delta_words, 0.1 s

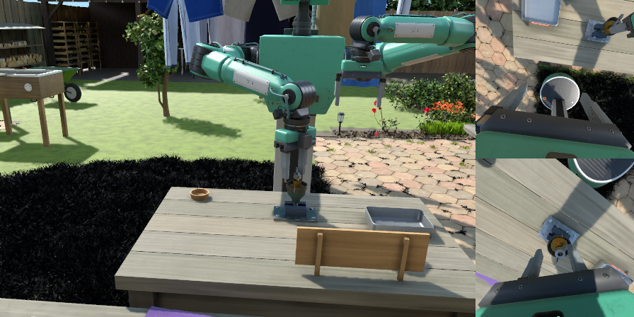R 156 376 1024, 0 100 -1, 80 1 60, 50. L 362 214 1195, 0 100 0, -99 0 13, 110. Camera 508, 0 31 95, 100 -1 0

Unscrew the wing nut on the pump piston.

R left 15 up 1 away 7 ccw 2 open 1 L away 1 tipaway 0
